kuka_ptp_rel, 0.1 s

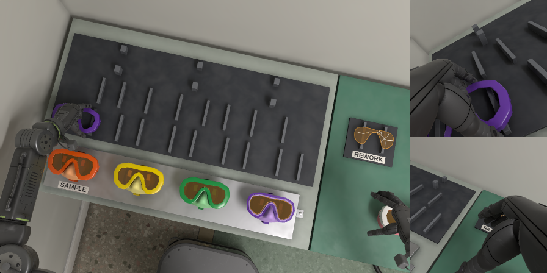R joints 128 83 -108 109 -75 62 -146, 483 -318 191, -1 46 -89, 100 3 0, 81, tips 12 -9 104, 18 87 105, 3 88 106, -10 88 102, -23 85 88. L joints 103 72 -113 69 117 -45 -4, 579 489 31, 1 -28 -96, -100 -6 1, 54, tips 13 7 104, 13 -84 105, 5 -37 62, -8 -34 56, -18 -33 50. Torso joints 551. Base. Camera 446 114 1146, 14 2 -99, 21 -98 1

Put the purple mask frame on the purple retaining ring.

L: GRIP(43.7)
